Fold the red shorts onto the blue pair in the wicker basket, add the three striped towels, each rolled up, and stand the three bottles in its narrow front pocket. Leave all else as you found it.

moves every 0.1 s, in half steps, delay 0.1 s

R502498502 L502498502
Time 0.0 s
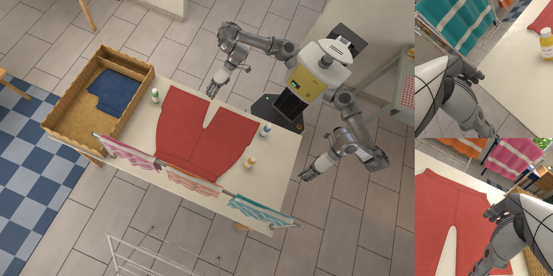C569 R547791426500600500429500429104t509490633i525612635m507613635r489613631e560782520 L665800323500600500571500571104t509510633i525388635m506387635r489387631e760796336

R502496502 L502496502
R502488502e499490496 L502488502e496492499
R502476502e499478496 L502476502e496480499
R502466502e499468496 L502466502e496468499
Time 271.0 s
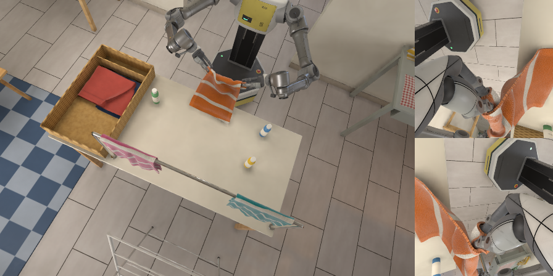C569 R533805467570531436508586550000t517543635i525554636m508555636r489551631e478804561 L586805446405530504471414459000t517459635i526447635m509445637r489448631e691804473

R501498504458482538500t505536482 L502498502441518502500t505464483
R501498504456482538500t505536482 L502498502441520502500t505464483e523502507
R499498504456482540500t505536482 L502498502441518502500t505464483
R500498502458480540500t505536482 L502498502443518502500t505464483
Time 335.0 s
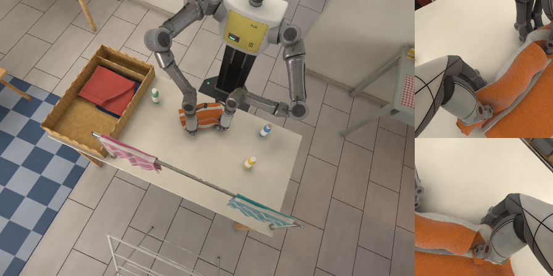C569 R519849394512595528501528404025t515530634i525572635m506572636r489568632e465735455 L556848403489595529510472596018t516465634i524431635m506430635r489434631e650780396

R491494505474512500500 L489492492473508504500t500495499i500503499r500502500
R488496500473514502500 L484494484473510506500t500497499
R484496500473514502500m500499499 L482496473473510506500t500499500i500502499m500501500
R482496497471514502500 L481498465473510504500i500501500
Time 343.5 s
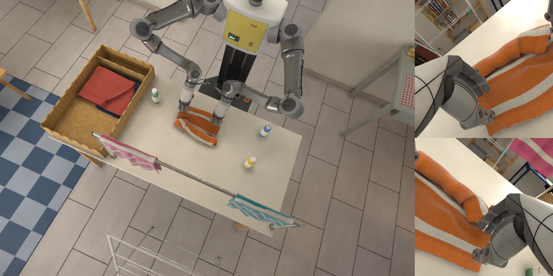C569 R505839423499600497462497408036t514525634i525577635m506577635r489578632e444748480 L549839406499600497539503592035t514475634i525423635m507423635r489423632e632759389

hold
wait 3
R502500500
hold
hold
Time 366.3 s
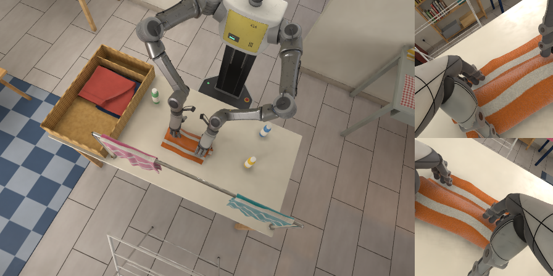C569 R500838387529592525464535414101t509492634i525610635m507610635r489610632e459731461 L528846365494599512538491592102t509508634i525390635m507390635r489390632e624758389

R494516487507500497500
R491510480506500499500
R485506478504500499500
R483504477504498501500
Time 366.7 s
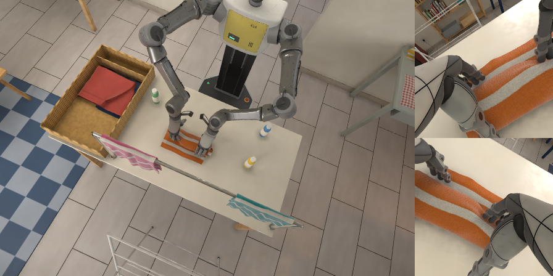C569 R498842383531590530465540416101t509492634i525610635m507610635r489610632e462733458 L528846365494599512538491592102t509508634i525390635m507390635r489390632e624758389

R483502477504498503500
R481502479504500503500
R481502479506498503500
R481500479504498503500
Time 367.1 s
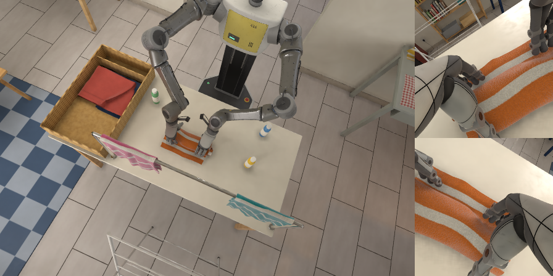C569 R493843378531589534465543417101t509492634i525610635m507610635r489610632e466737455 L528846365494599512538491592102t509508634i525390635m507390635r489390632e624758389

R479500479501498504500
R479500479501498504500
R480500481501498506500e519516482
R489498492493500507500e511496493
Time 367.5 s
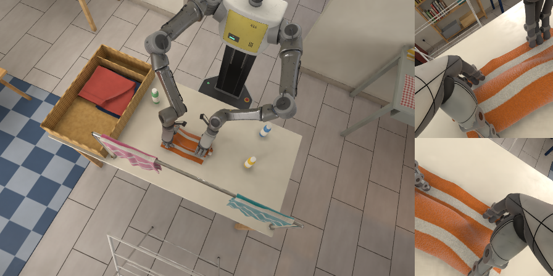C569 R488843373528589536466545417101t509492634i525610635m507610635r489610632e469741452 L528846365494599512538491592102t509508634i525390635m507390635r489390632e624758389

R501496504485500508500
R509498520482500510500
R514498526480500509500
R516502527479500507500
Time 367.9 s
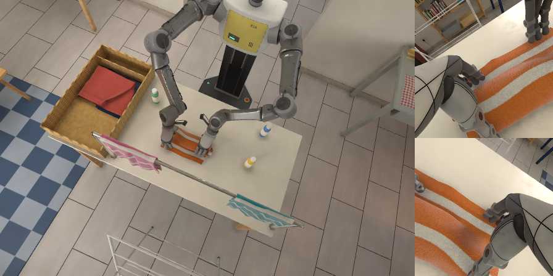C569 R488843374522594527463533413101t509492634i525610635m507610635r489610632e466734455 L528846365494599512538491592102t509508634i525390635m507390635r489390632e624758389

R517506525479500507500
R516510527481500507500
R515512524481500507500
R511510520483500506500
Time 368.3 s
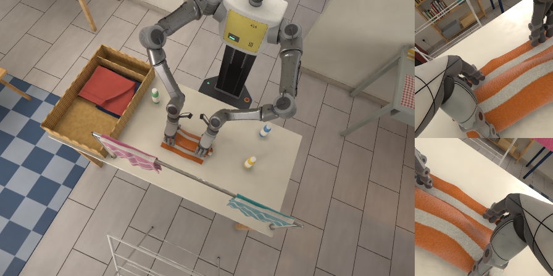C569 R492845379515598512462517409101t509492634i525610635m507610635r489610632e458739461 L528846365494599512538491592102t509508634i525390635m507390635r489390632e624758389

R508508515488500502500
hold
R501502504
hold
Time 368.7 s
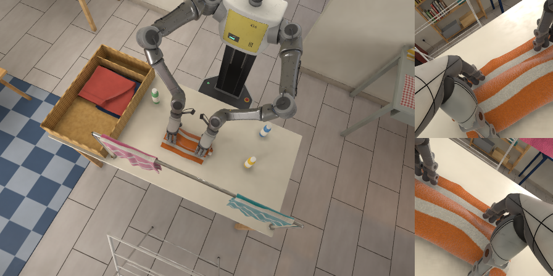C569 R493847381513599504462509408101t509492634i525610635m507610635r489610632e456743464 L528846365494599512538491592102t509508634i525390635m507390635r489390632e624758389

hold
Rt500501500i500498500m500499500r500499500 L500500500t500498500i500503500m500502500r500501500
R500500500t500502500r500496500 L500502500t500496501i500503501m500501500r500504500
R500502500t500506501i500496501m500498500r500495500 L500502500502502500500t500492502i500505501m500502500r500505500
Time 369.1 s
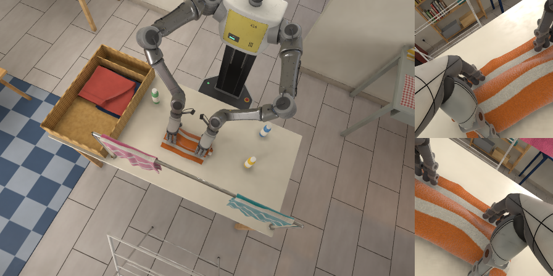C569 R493847380513599505462509408099t509494634i525608635m507609635r489609632e456743464 L528847364494599512538491592098t509506634i525392636m507391635r489391632e623758389

R502502500t500502500i500498500m500497500r500499500 L500502500t500498500i500502500m500503500r500501500
R502502500502500500500t501503500i500496500m500495500r500498500 L500502500502500500500t500498499i500503499m500505500r500502500
R500502502m500495500r500496500 L502504502t500499499i500502499m500505500r500504500
R500502502t500503500i500496500m500495500e510498487 L502504502i500504500m500505500r500504500
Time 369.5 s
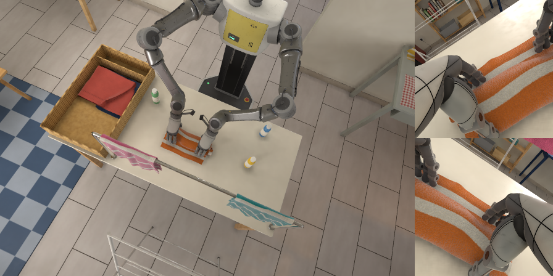C569 R493848380513599506462510408090t510498634i525604636m507604635r489604632e456744463 L528848364494599514539490592089t510502634i525396635m507396635r489395632e623758390

R500502500502500500500t501503500i500496500m500495500r500496500e509500491 L502502500500500498500t501496500i500506500m500505500r500504500
Ri500496500m500495500r500496500e510500489 L502500500502500498500m500505500r500504500
Rt501504500i500496500m500495500r500496500 L500500500t501496500i500505500m500505500r500504500
R502498500500500498500i500496500m500495500r500496500 Lt501497500i500505500m500505500r500504500
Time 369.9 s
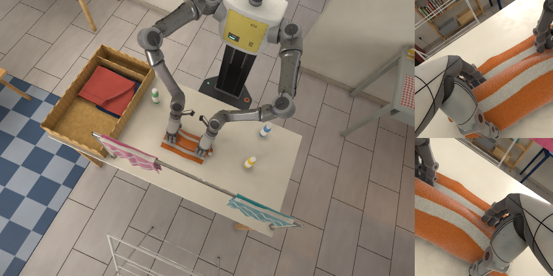C569 R492848380513599507462511408081t511501634i525599636m507598635r489599632e457743462 L528849364494599515539488592079t511498634i525403635m507402635r489401632e622758390

R502498500502500498500t501504500i500496500m500495500r500496500 L502498500t501496500i500505500m500505500r500504500
Rt501506500i500496500m500495500r500496500 L502498500502500498500i500505500m500505500r500504500
R500498502t501504500i500496500m500495500r500495500 L500498500t501495500i500505500m500505500r500504500
R500498502502500500500t501503500i500496500m500495500r500495500 L500498500i500504500m500505500r500504500
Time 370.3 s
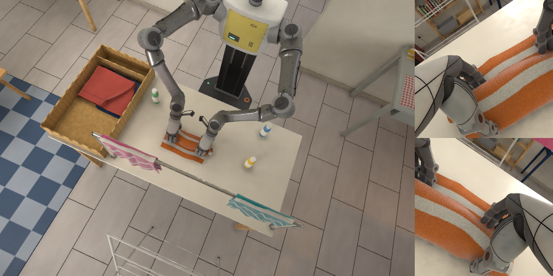C569 R492848380514599508462513408069t511507634i525593636m507592635r489594632e458742462 L528849364495599516538487591068t511493634i525409635m507408635r489406632e622758390

Rt501504500i500496500m500495500r500495500 L500498500502500500500t501495500i500504500m500505500r500505500
R502498500i500496500m500496500r500495500 Lt501496500i500504500m500504500r500505500
R500500500502500498500t501505500i500496500m500495500r500495500 Lt501495500i500505500m500505500r500505500
Ri500495500m500496500r500495500 L502498500t501496500i500504500m500504500r500505500
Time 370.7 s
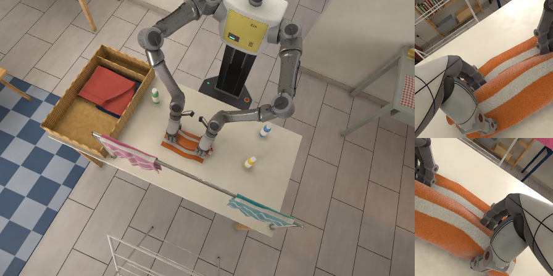C569 R492849380515598509462514409060t512511634i525588636m507586635r489587632e458742461 L527849364495598517538486591058t512488634i525414635m507414635r489412632e621758390

Rt501505500i500495500m500495500r500495500 L500498500502500498500t501496500i500505500m500505500r500505500
R500498500t501504500i500495500m500496500r500495500 L500498500t501496500i500504500m500504500r500505500
R500498500502500500500t501505500i500495500m500495500r500495500 L500498500t501494500i500505500m500505500r500505500
Rt501504500i500495500m500496500r500495500 Li500504500m500504500r500506500
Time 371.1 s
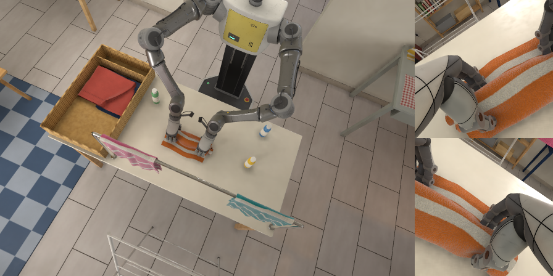C569 R492849379515598510462515409049t513516634i525582636m507581635r489581632e459741461 L527849363496598518538485591047t513483634i525420635m507419635r489418632e621758390

R502498500t501506500i500494500m500495500r500495500 L502498500502500500500t501496500i500505500m500505500r500506500
R502498500502500498500i500494500m500496500r500496500 Lt501496500i500504500m500504500r500505500
R500498500t501506500i500494500m500495500r500496500 L500498500502500498500t501495500i500505500m500505500r500505500
Rt501505500i500495500m500496500r500496500 Li500504500m500504500
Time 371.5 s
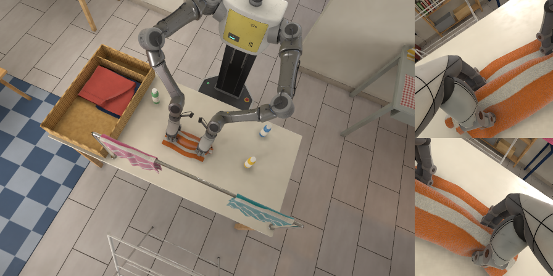C569 R492849379516598512462517409038t514521634i525576636m507575636r489576632e459741460 L527849363496598520538483591037t514478634i525425636m506425636r489425632e620757390

Rt501505500 L502500502t501496500
Rt501505500 L502500502t501496500
Rt501506500 Lt501495500
Rt500504499i500496499m500498499r500497500 Lt500497499i500503499m500502499r500504500
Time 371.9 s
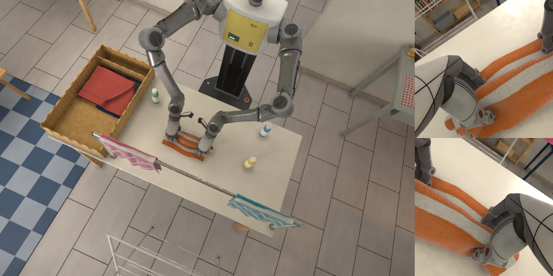C569 R492849379516598512462517409031t514525635i525573636m507573636r489573632e459741460 L527849363497598520538483591031t515474634i525427636m507427636r489426632e620757390

Rt501508498i500493498m500496499r500494500 Lt500493499i500506499m500504499r500507500
Rt501510498i500492498m500495499r500493500 Lt501489498i499508499m500505499r500507500
Rt501509498 Lt501490498i499507499
Rt500507499 Lt500492499m500503500r500504499
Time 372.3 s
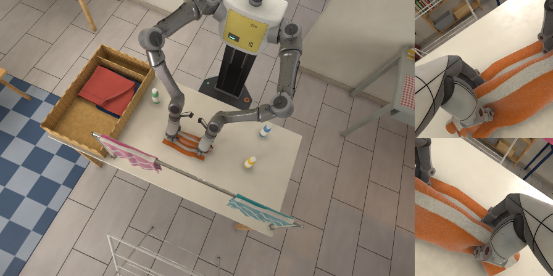C569 R492849379516598512462517409022t515530634i525568634m507569635r489567632e459741460 L527849363497598520538483591021t516468633i525432635m507431635r489433632e620757390

Rt500504499i499497500r500498500 Lt500496499
Rt500503499i499498500r500498500 Lt500498500i500502500r500504499
Rt500502500i500498500m500499500r500497499 Lm500502500
Lt500498500r500503500
Rt500502500i500499500 Lt500498500r500503500
Ri500498500 Lt500498500
R502498502 L502496502
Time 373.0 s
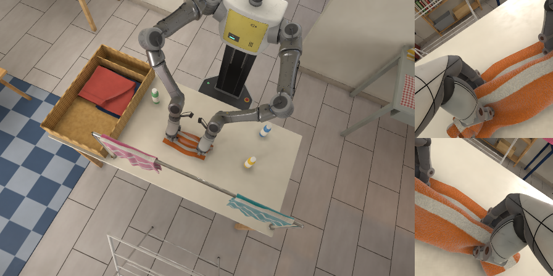C569 R492849379516598512462517409024t515528634i525568635m507568635r489564631e459741460 L527849363497598520538483591021t515470634i525432635m507433635r489437632e620757390

R502492500i500499500m500500501r500501500 L502492500498500500500t500498500i500501500m500499500r500498500
R502484500498500502500i500501500m500501501r500505500 L502484500496500501500t500499500i500499500m500498500r500494500
R500474500493500503500i500502500m500502500r500506500 L502474502493500503500i500498500m500497500r500493500
R500466500493500503500t501504500r500505500 L502464502493498503500i500498500r500494499e505480497
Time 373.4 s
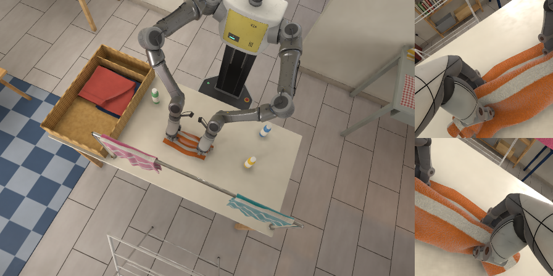C569 R492846378515598509462514409026t515528634i525570636m507570636r489569631e458739461 L527846363496598517538486591023t515470635i525431636m507431635r489432632e621756389

R500460500493500503500 L502458500493498503500r500498499
R502454498492500503500t501504500 L502454500492500503500t500498499r500499500
R504448499487500504500t501504500e490478513 L504448501489500505500i500500499
R507442497487500506500m500499500r500499500 L508442497487500506500
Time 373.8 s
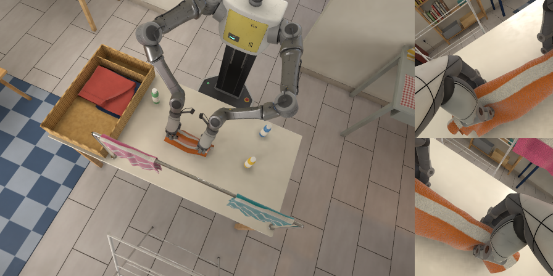C569 R492836377512599502462507408025t515530635i525571636m507571635r489571631e456735464 L527836362493599510538493592024t515469634i525429636m507430635r489429631e624751388

R509436495487500506500t501504499i499499499 L510434497485500506500t500498500e521470497
R511430493485500506500m499498499 L513430496485500506500t500499500i500499500r500501500e523464497
R511430495485500506500 L513430496487500506500t500496500i500502500m500501500r500504500e519466495
R511432493487500504500 L510432497487500504500t501492498i499505499m500503499r500505500
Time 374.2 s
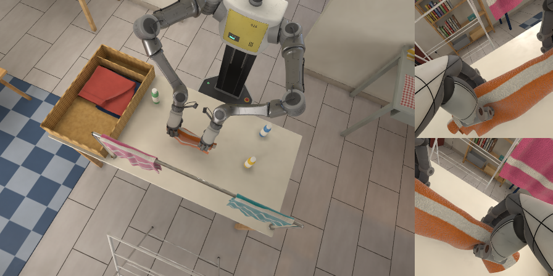C569 R494822376507599491462495408023t515531634i524571635m506571635r489571632e454728467 L529821360488599499538506592023t515469634i525429635m507430635r489430632e630743388

R511430493487500504500i500498500m500498500 L509430495487500504500t501490498i499506499
R509434495489500507500e501472506 L511434495489500505500t500494498i500504499m500503499r500504500
R511436493489500505500i500497500e506468503 L510436497489500505500t500497500i500502500m500502500
R511436493489500505500e506470503 L511436495489500505500t500499500i500501500m500501500
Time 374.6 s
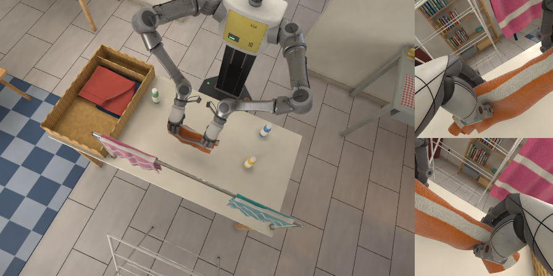C569 R496807373504598482462485409023t515531634i525571636m506570636r489571632e454721469 L531807359484598490537516591018t516465634i525431635m507431635r489435632e635736388

R509436495489500505500m501498499e503470507 L511436495489500505500t500499500
R509440495491500505500 L510440497492500503500t500499500m500501500r500502499
R508452497493500503500 L506452499493500503500i500501500
R504468499496500501500i500498499 L504468499494500501500t500499500e502482502
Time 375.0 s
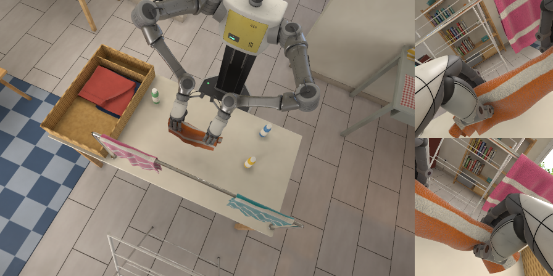C569 R497794372501597476462478410022t515531634i525570636m507570635r489571632e454715471 L533794357482597483537523590019t516467634i525431635m507432635r489436631e639730388

L502484500t500499500
R502494502
R502498502
Rm499499500 Lm500501500
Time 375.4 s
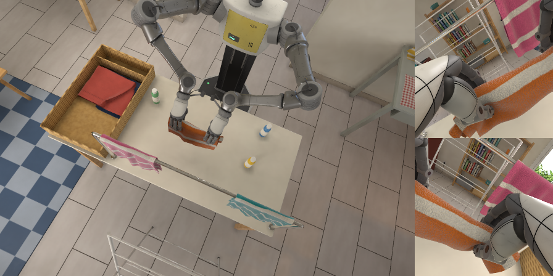C569 R497793371501597475463477410022t515531634i525570635m507570635r489571632e454714471 L533792357482597482537524590020t516467634i525431635m507432635r489436631e639728389

hold
hold
Lr500502500
hold
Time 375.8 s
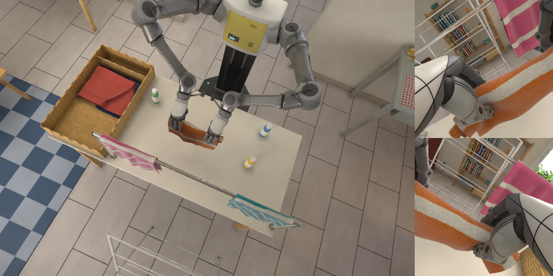C569 R497793371501597475463477410022t515531634i525570635m506570636r489571632e454714471 L533792357482597482537524590020t516467634i525431635m507432636r489436631e639729389

Ri500498500m500498499
Rt500502500
hold
hold
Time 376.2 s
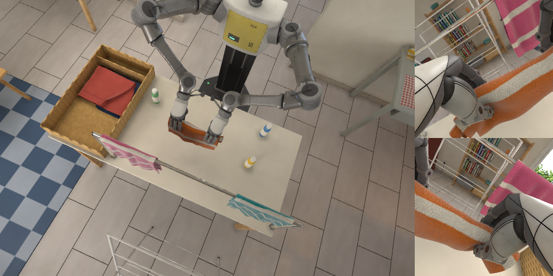C569 R497793371501597475463477410023t515531635i525570636m506570635r489571632e454714471 L533792357482597482537524590020t516467635i525431635m507432636r489437632e639729389

hold
L502498502
hold
Rt501503499
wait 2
Ri500499499
hold
Rm501499500
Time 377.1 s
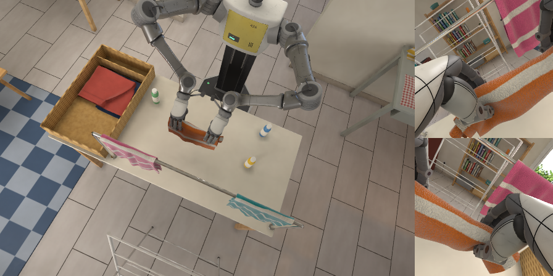C569 R497793371501597475463477410023t515531634i525570635m506570635r489571632e454714471 L533792357482597482537524590020t516467635i525431635m507432636r489437632e639729389

Rt501504500
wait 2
Ri499499500
Rt501504499m499497499r500498500 Lt500497499m500501499
Rt501503499i500496500r500497500 Lt501493498i500504499m500503499
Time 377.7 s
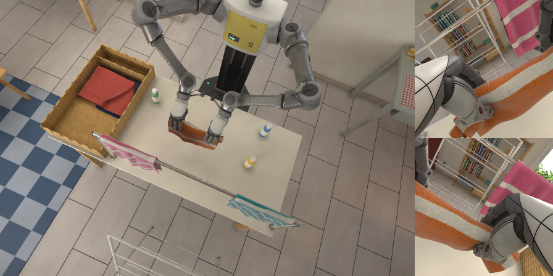C569 R497793371501597475463477410022t515532635i525571635m507570636r489571632e454714471 L533792357482597482537524590020t516467635i525431635m507432636r489437632e639729389

Rt501505499i500498500m499498500r500495500 Lt501491498i500506499
Rt501510498i500497499m500497499 Lt501490497m500503499
Rt501514496i499495498m500496498r500497500 Lt501490498i499505499
Rt501513496 Lt501492498i499504499m500503499
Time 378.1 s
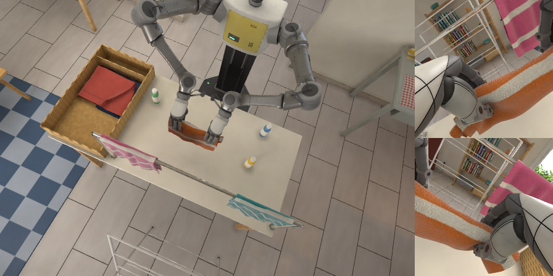C569 R497793371501597475463477410020t516533634i525570635m506569635r489567632e454714471 L533792357482597482537524590016t516465634i525433635m507433635r489437632e639729389

Rt501512497r500498499 Lt500493498i499503499
Rt501511497 Lt500495499m500502500
Rt501511497m500497499 Lt500496499i500502500
Rt501511497 Li500501500
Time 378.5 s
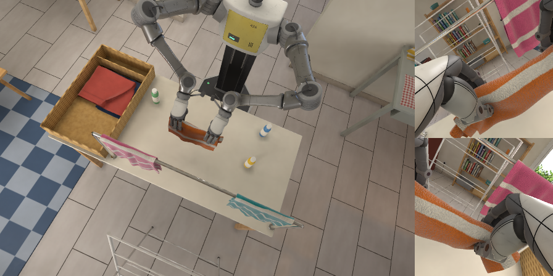C569 R497793371501597475463477410018t516535634i524569635m506569635r489566631e454714471 L533792357482597482537524590016t516466634i525433635m507434635r489437632e639729389

Rt501511497 Lt500497500r500502500
Rt501511497 B500496500
Rt501511497 B501489500
R497498504498500500500t501511497 Lr500502499 B502482500
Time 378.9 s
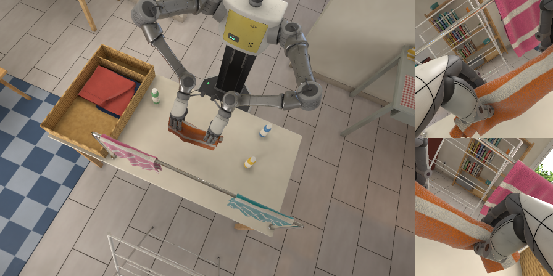C569 R497793372500597475463477410018t516535634i524569635m507569635r489566631e452714472 L533793357481597482537524590017t516467635i525433636m507434636r489438632e637729389

Rt501511497 L493498505500500500500 B502476500
Rt501511497 B503469500
Rt501511497 B504462500
Rt501511497 B504457501
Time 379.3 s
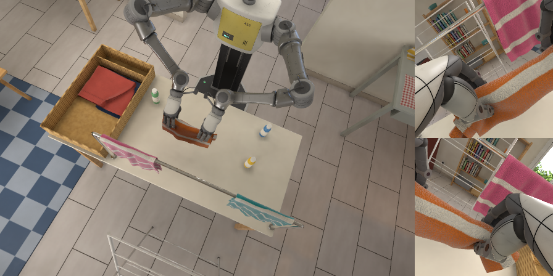C569 R485793375500597474463476410018t516535634i524569635m507569635r489566631e439715476 L521792361481597482537524590017t516467635i525433636m507434636r489439631e625729393

Rt501511497 B504452501
Rt501511497 B505446500
Rt501511497 B505441500
Rt501511497 B505438500
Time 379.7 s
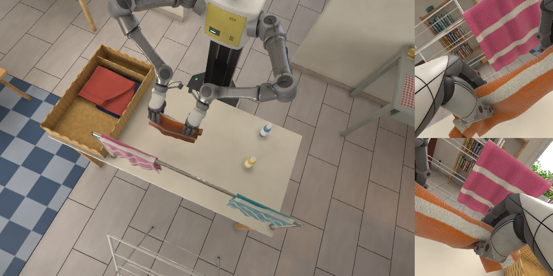C569 R464793382500597474463476410018t516535634i524569635m507569635r489566631e417715483 L500792368481597482537524590017t516467635i525433636m507434636r489439631e603729401

Rt501511497 B506435500
Rt501511497 B506433500
Rt501511497 B506431500
Rt501511497 B507430501
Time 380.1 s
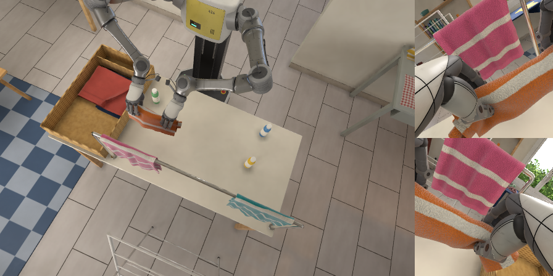C569 R436793391501597474463476410018t516535634i524569635m507569635r489566631e389715492 L472793377481597482537524590017t516467635i525433636m507434636r489439631e574729410

Rt501511497 B507429501
Rt501511497 B506429500
Rt501511497 B506430500
Rt501511497 B506433500
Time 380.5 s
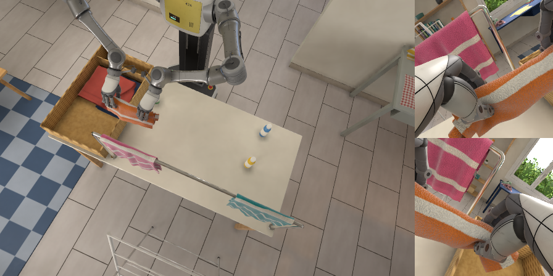C569 R406793400501597474463476410018t516535634i524569635m507569635r489566631e359715501 L442793386482597482536524590017t516467635i525433636m507434636r489439631e545729419

Rt501511497 B506435500
Rt501511497 B506438501
Rt501511497 B505442501
Rt501511497 B505447500
